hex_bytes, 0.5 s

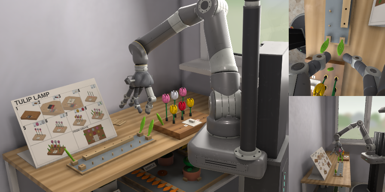R -42 671 1739, 1 98 -22, -69 16 70, 28, tips 0 -27 176, 30 123 159, 0 24 178, -30 123 159. Base. Camera 1608, -2 33 94, 100 6 0

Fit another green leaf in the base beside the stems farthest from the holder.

83E8488BD8758857F6D18800800800800800800800800800800800800800800800
